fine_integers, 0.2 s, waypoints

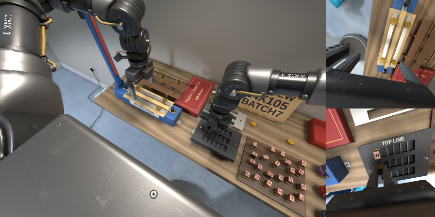R 472 13 88, 0 0 -100, -2 -100 0, 14. L 431 331 209, 0 0 -100, 100 -2 0, 110. Base. Camera 114 38 621, 52 31 -80, 51 -86 0
47226,1252,8778,-31397,274,46,1402,43109,33065,20880,-22453,-21961,10,11000,0,0,0

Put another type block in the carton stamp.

47242,1269,7762,-31400,274,39,3,43100,33051,20890,-22453,-21961,7,11000,1,0,2
